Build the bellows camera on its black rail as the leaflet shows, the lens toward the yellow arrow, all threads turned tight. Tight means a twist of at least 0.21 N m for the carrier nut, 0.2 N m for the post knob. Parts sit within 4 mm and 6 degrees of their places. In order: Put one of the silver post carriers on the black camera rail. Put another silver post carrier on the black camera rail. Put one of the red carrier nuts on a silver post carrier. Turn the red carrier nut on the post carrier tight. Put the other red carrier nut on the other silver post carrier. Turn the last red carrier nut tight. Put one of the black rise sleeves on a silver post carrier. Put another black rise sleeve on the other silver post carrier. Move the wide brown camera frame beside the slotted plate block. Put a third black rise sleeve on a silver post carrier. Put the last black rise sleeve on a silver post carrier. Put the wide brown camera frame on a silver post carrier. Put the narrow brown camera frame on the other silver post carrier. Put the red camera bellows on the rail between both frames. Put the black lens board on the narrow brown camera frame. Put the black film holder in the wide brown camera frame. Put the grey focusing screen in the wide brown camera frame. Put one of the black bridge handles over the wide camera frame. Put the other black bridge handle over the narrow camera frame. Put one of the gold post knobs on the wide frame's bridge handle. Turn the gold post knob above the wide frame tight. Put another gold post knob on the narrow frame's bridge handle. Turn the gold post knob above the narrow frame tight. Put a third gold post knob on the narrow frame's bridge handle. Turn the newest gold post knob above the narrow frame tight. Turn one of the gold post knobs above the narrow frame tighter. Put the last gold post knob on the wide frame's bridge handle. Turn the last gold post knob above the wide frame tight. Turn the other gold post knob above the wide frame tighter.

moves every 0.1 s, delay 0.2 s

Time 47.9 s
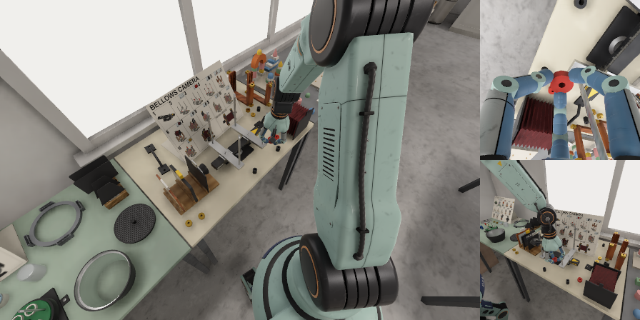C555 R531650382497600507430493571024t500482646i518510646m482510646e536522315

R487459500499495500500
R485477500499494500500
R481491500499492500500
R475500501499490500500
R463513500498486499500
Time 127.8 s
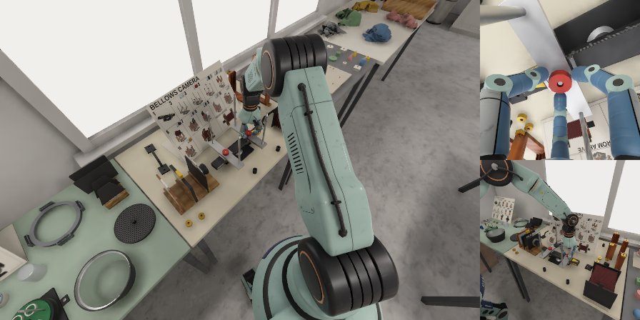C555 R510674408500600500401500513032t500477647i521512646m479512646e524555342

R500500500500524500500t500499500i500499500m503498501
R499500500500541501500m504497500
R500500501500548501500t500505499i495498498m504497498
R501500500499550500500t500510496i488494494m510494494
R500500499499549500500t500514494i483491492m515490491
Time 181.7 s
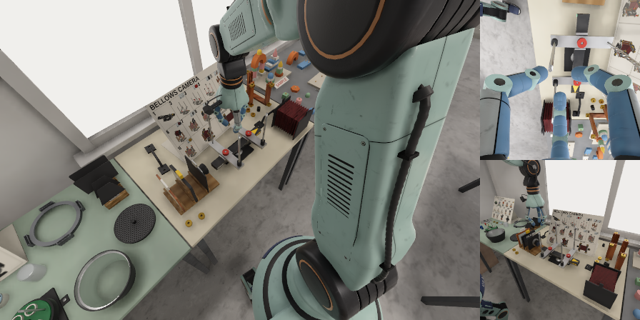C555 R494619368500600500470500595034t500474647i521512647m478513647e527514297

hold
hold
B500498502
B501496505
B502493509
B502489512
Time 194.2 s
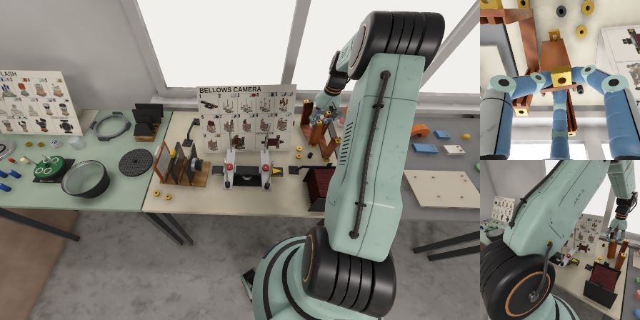C555 R584654405500600500416500554015t500484643i519509646m492505644e561543336

hold
R500494500
R499486499
R497475498501499500500
R495465496501498500500t501511494i469483478m523500486
R494457495500497500500
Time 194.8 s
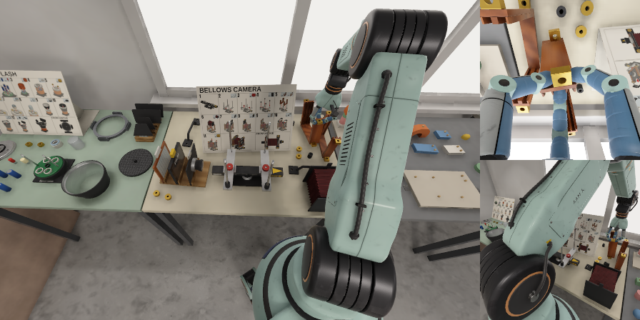C555 R583651405500600500416500554015t500484643i519509646m492505644e560542334

R493454495500497500500
R493453495500497500500
R493453495500497500500
R493454495500497500500t501510495
R492454495500497500500
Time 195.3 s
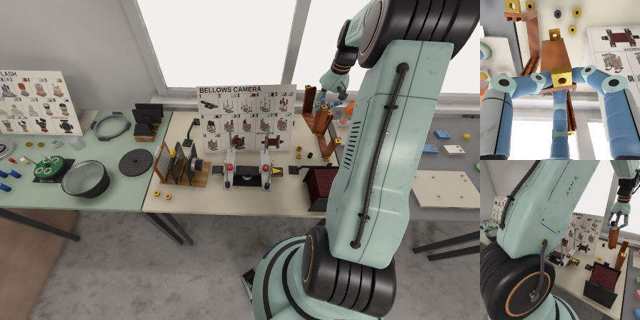C555 R580629403500600500413500549015t500484643i519510646m492505645e557531326

R492453495500497500500
R493453495500497500500
R493454494500497500500
R492454494500497500500
R490459493500496500500t501509495i469483477
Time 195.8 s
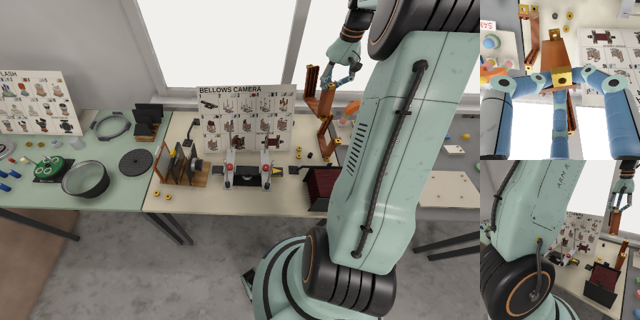C555 R576601400500600500410500544015t500484643i519510646m492505645e553523316

R487470491500495500500
R481481487500492500500
R473490481501488501500
R466496476501486501500t501509496i468483477
R463499474500485500500
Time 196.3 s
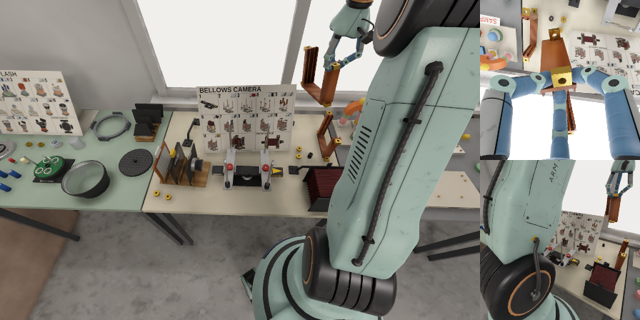C555 R569585396500600500407500535015t500484643i518510646m492505645e550519310

R462501474500484500500
R461502473500484500500
R461501473500484500500
R462501473500484501500
R462501473500484501500t501509496i468483476
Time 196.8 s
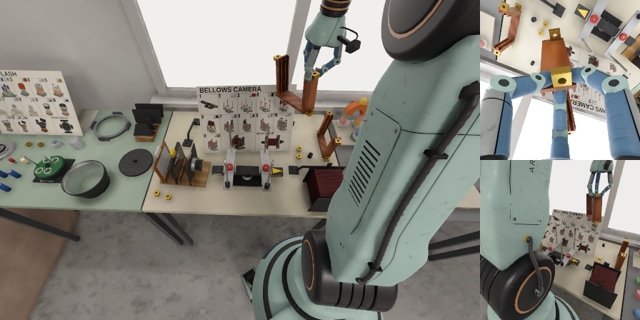C555 R547585380501600501400501504015t500484643i518510646m492505645e541510291

R462501473500484501500t501509496m523500487
R461502473500484501500t501508496
R462502473499484500500t501508496
R462502473499484500500t501508497
R462504474500484501500t501508497
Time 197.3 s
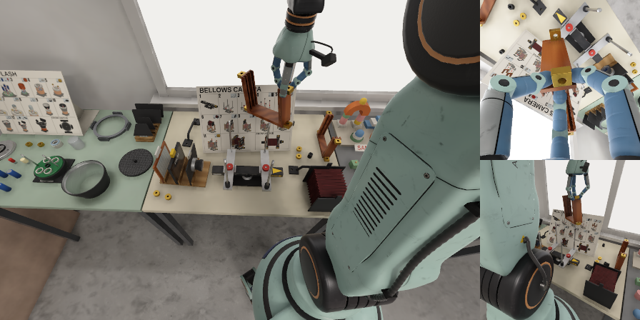C555 R528586367500600501403501477015t500484643i518510646m492505645e539508281

R461505473500484501500t501508497
R462505473500485501500t501508496
R462506474500485501500t501508496i468483476
R462506474500484501500t501508496
R462506474499484501500t501508496
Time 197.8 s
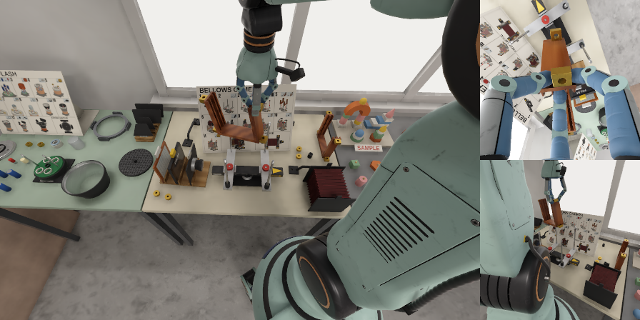C555 R507588352501600501414501449015t500484644i518510646m491505645e539506273

R461506474499484502500t501508496i467483475
R463507475500485502500t502508496
R466508477500486501500t502508496
R473512481499489501500t502507497m522500487
R482518488499493501500t502507497
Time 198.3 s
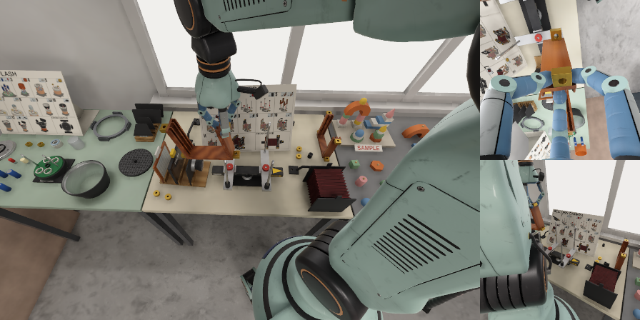C555 R486592338501600501433501426015t500484644i518511646m491505645e539506271

R489526493500496501500t502507497
R493537496500497501500t502507496
R496544498t502507496
R497546499500499501500t502507497
R497546498500499501500t502507497
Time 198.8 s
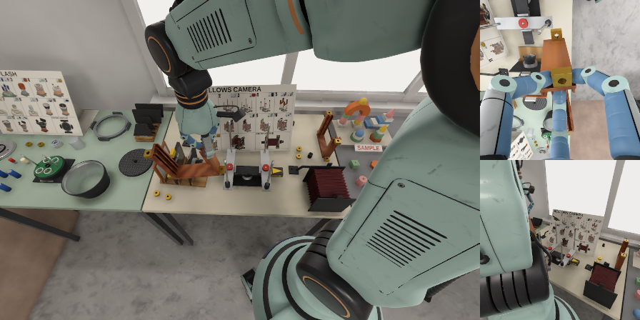C555 R476605331501600501444501417016t500484644i517511646m491505645e534507275

R497545498500498501500t502507497
R497545498t502507497
R497545498t502507497
R497543498500499501500t502507497
R498537499t502507497
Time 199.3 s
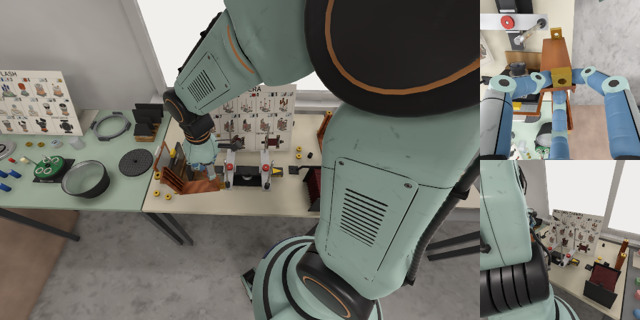C555 R475631330501600500446500416016t500483644i517511646m491504645e523511285

R499528500t502507497
R500520500t502507497
R501511499t502507497
Rt502507497i468483475
R500500500t502507497
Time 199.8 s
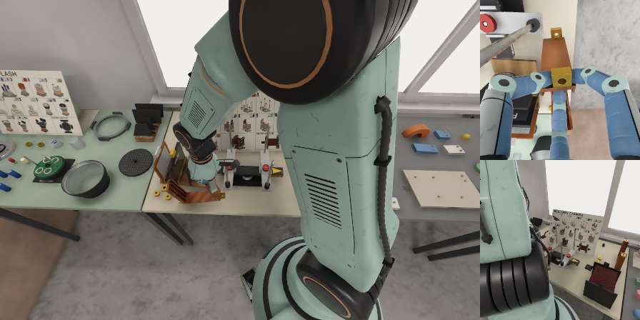C555 R474650330500600500447500415016t500483644i517511646m491504645e513517295

Rt502507497
Rt502507497
R500500500t502507497
R500502500t502507497
R500504500t502507497
R500507500t502507497
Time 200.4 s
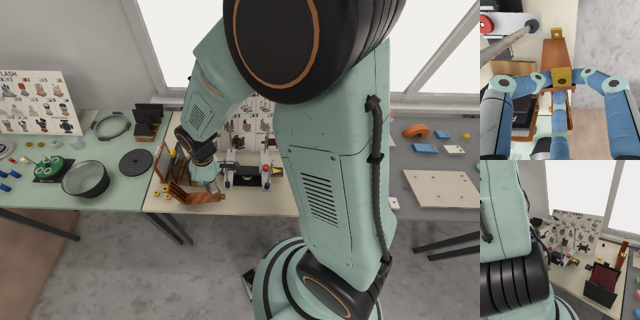C555 R474652330500600500447500415016t500483644i517511646m491504645e512518295

R500509500t502507497
R500510500t502507497
R500510500t502507497
R500510500t502507497
R500509500t502508497
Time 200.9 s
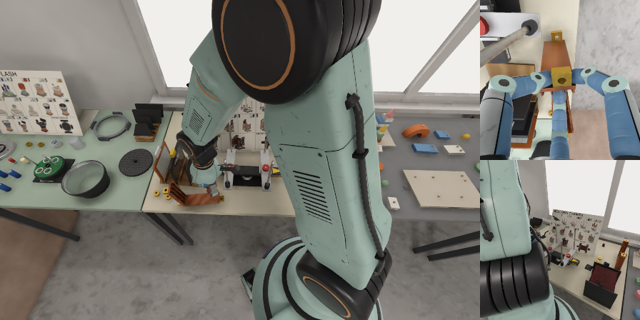C555 R474657330500600500447500415015t500483644i517511645m491504644e509520298

R500508500t502508497m522501488
R500507500t502508496i468483475
R500505500t502508496
Rt502508496m521501489
R500501500t502508496
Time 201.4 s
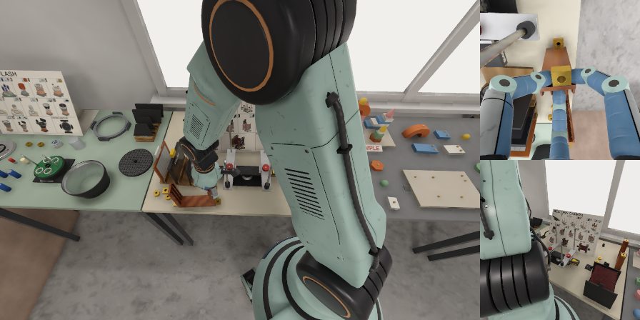C555 R474661330499600500447500415015t500483644i517510645m492504644e507522301

Rt502508496
Rt502508496
Rt502508496
Rt501504498i482490490m509498496
Rt500501500i499500500m501500500
Rt500498500i502501500m499502500
Rt500497500i503502500m497503500
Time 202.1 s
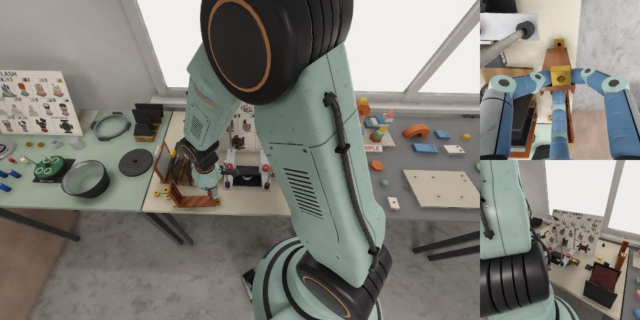C555 R474661330499600500447500415016t500482645i517510645m491503644e507522301

Rt500489501i508505500m485510501
Rt500485501i512507500m480514501
Rt500491501i508505500m480514501
Rt500496501i503502501m492506502
R500499500
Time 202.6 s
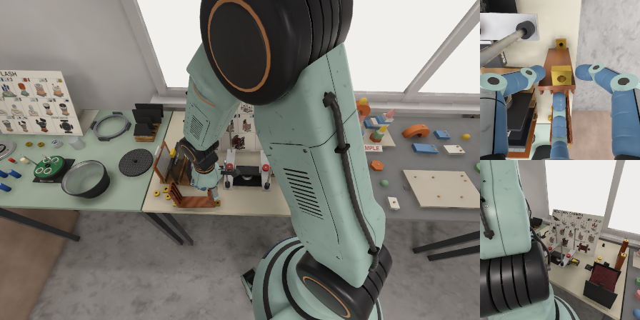C555 R474661330500600500447500415049t500468646i529517646m472516645e507522301

Ri499499500m502499501
hold
hold
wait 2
R500488500t500505500i496498500m505497500
R500474500
